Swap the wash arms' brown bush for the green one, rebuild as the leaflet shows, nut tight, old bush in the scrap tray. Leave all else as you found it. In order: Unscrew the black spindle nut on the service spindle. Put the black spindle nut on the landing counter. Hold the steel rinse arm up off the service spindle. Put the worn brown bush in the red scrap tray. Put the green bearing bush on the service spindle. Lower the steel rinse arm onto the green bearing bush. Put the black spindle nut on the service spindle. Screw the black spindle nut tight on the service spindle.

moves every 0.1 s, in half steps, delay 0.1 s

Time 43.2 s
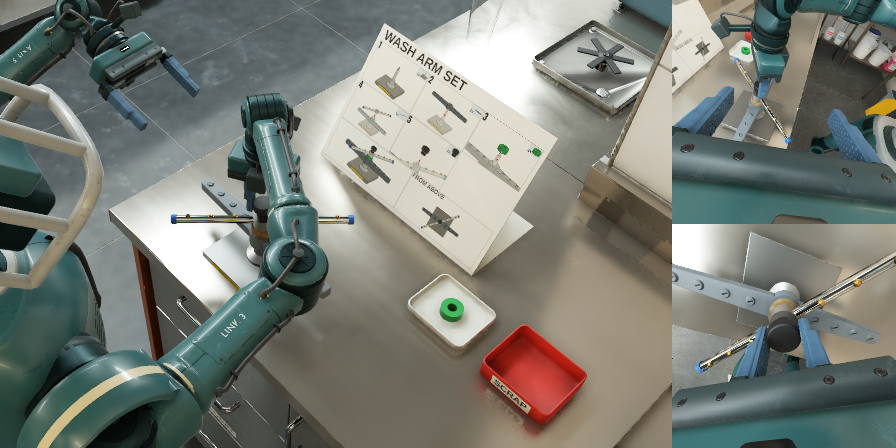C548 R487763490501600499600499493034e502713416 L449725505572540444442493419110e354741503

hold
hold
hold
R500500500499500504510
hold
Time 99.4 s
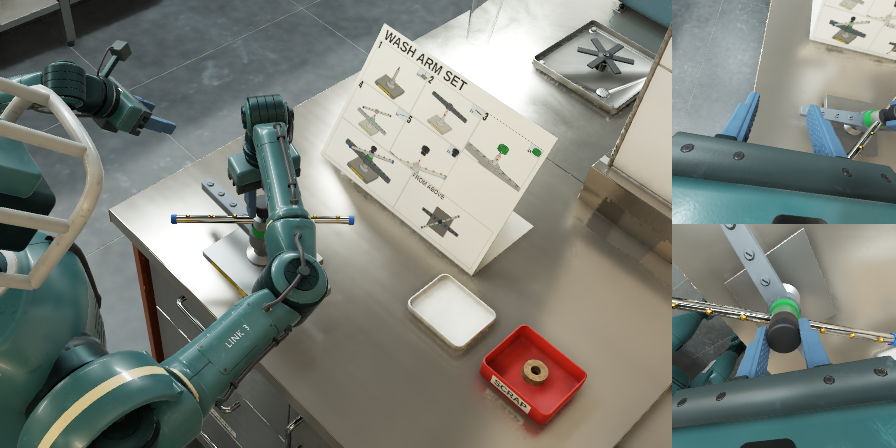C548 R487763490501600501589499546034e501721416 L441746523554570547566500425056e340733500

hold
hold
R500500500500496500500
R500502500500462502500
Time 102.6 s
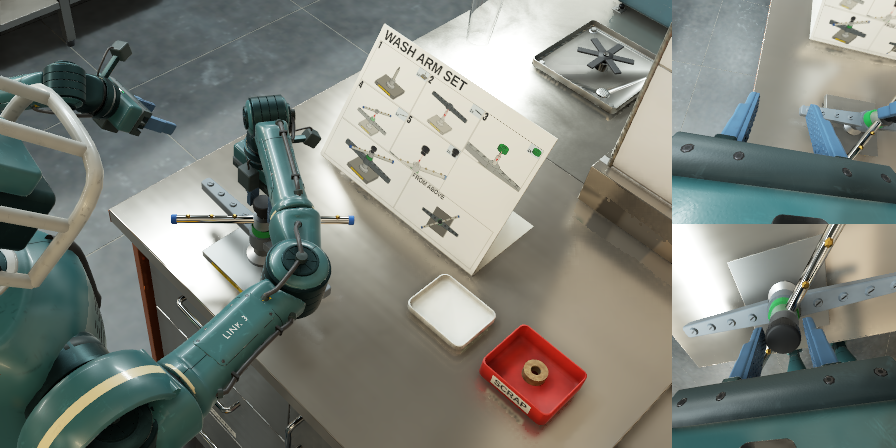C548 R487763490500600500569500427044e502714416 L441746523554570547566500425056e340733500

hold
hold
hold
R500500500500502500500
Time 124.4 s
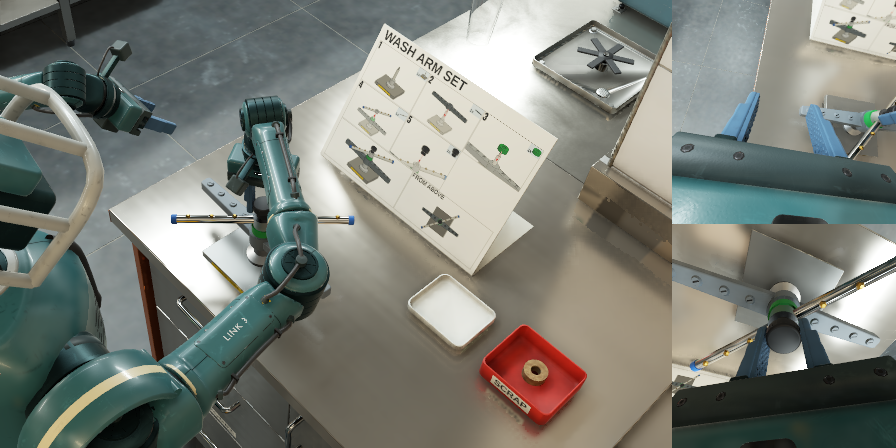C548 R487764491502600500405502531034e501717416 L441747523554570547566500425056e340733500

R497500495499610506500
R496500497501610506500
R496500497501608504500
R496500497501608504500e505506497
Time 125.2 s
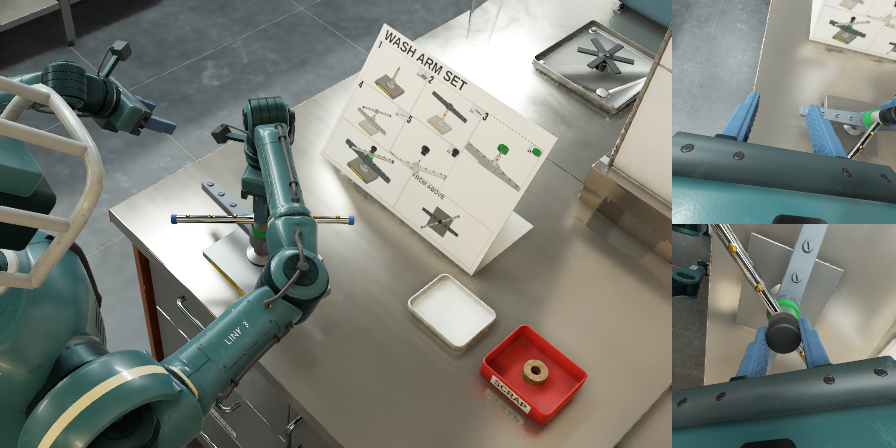C548 R487764490500600500536500593034e501720416 L441747523554570547566500425056e340733500

R496500499500542502500
R496500499500534502500
R498500500500526502500
R498500500500516500500
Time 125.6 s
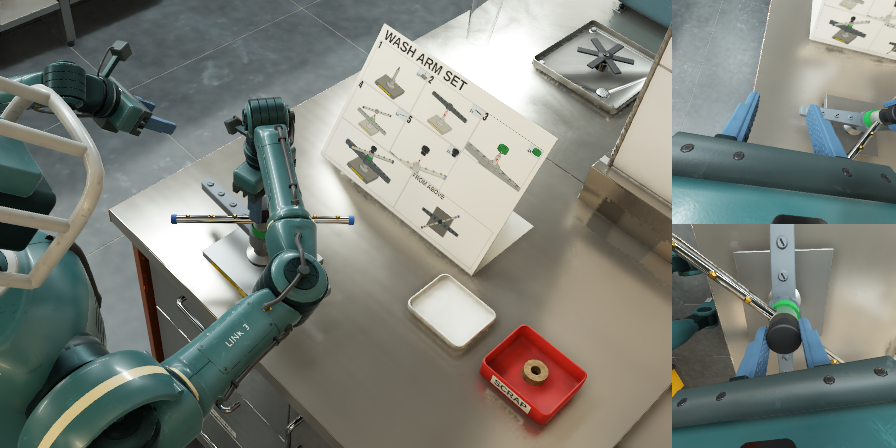C548 R487764490500600500558500581034e501721416 L441746523554570547566500425056e340733500

R500500498
hold
hold
R500500500500500500500
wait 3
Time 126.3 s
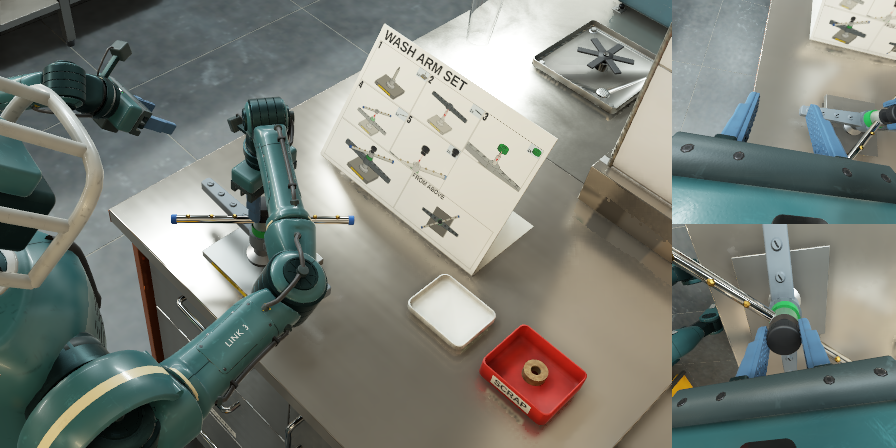C548 R487764490500600500562500578034e501721416 L441746523554570547566500425056e340733500

R500500498500500500520
hold
hold
hold
hold
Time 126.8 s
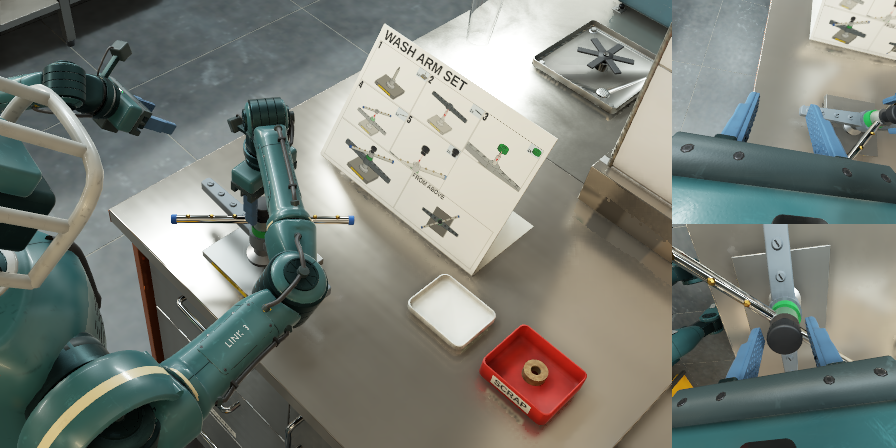C548 R487764490500600500562500578054e501721416 L441746523554570547566500425056e340733500

hold
R500494500500502500536
R500476500500504500500
R500456498
R502436490506502499500
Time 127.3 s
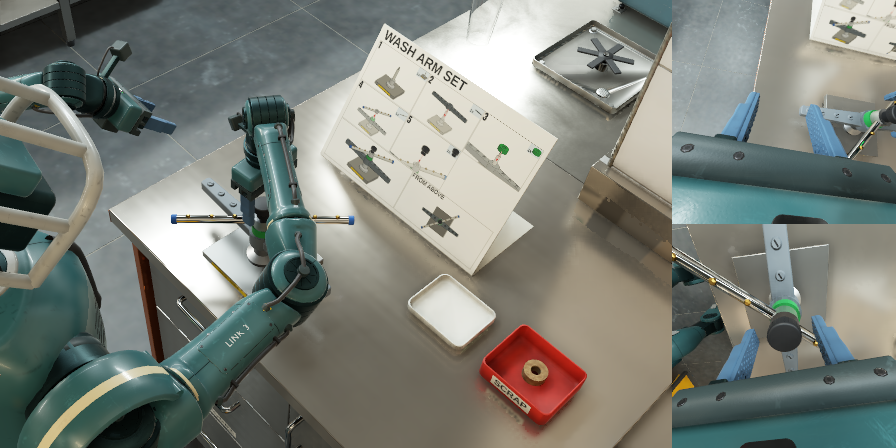C548 R487761490500600500564500577072e501719416 L441746523554570547566500425056e340733500

R504430478514500498500
R506450465525500498500
R506476452531500499500
R507490448535500498500
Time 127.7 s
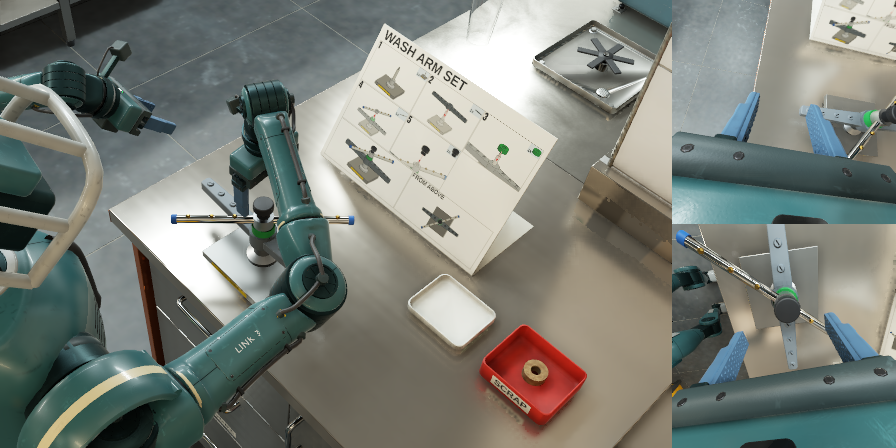C548 R488749484502599515564488576090e513720405 L441746523554570547566500425056e340733500

R507490448535500498500e559528417
R507490448533500498500
R507490450533500498500
R505490450535500498500
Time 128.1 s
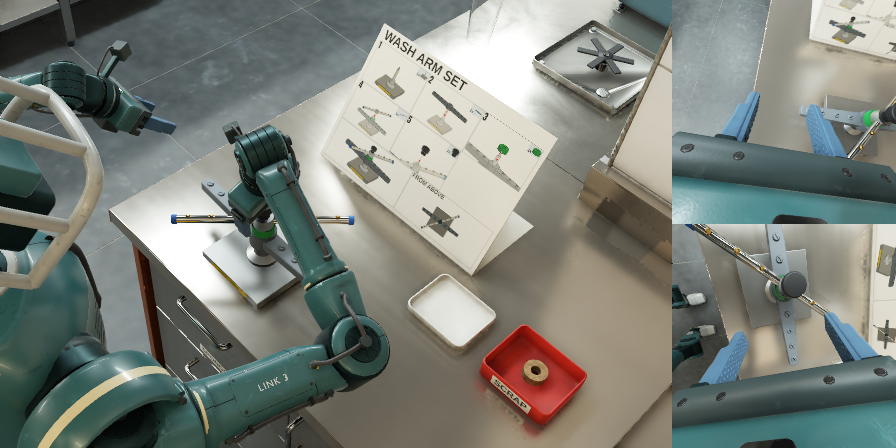C548 R490746473504591541564466570090e524726387 L441746523554570547566500425056e340733500

R505490450535500498500
R507488450533500498500
R506488454529500497500
R504492464523500498500
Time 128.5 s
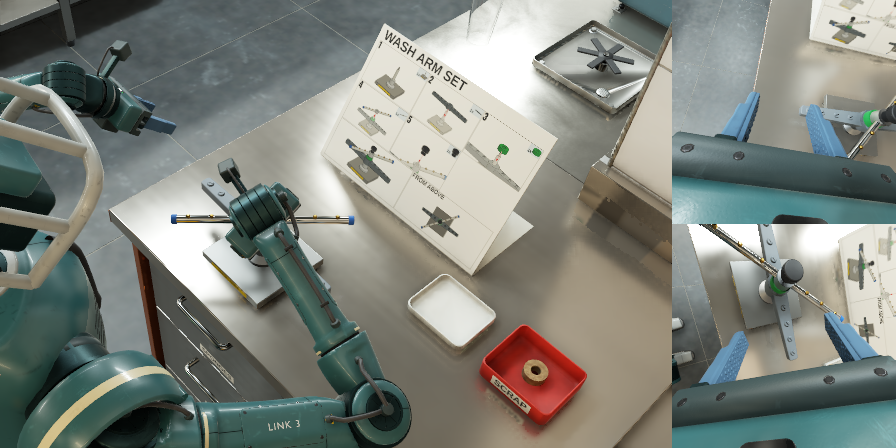C548 R491744464505579561563450560090e528731372 L441746523554570547566500425056e340733500

R502494476514498498500
R500496490508498501500
R500500498502500500500
hold
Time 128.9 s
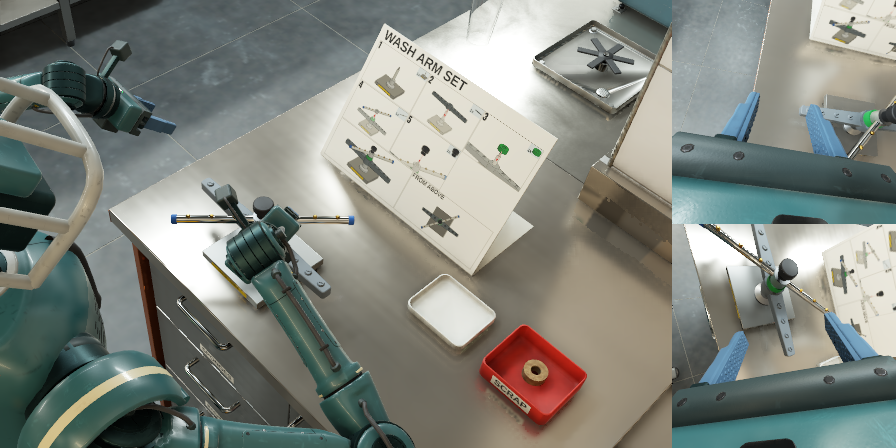C548 R492743458505570571562442553090e529734362 L441746523554570547566500425056e340733500

hold
hold
hold
hold
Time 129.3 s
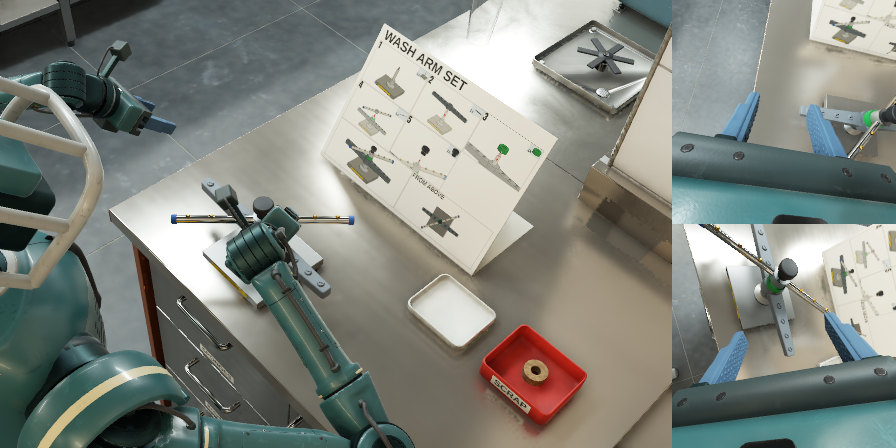C548 R492743458506571570562442553090e529734362 L441746523554570547566500425056e340733500

hold
hold
hold
hold
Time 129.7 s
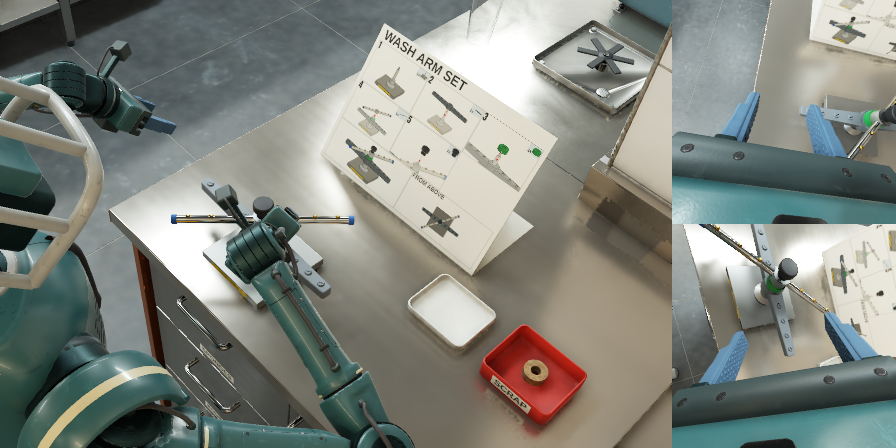C548 R492743458506571570562442553090e529734362 L441746523554570547566500425056e340733500

done
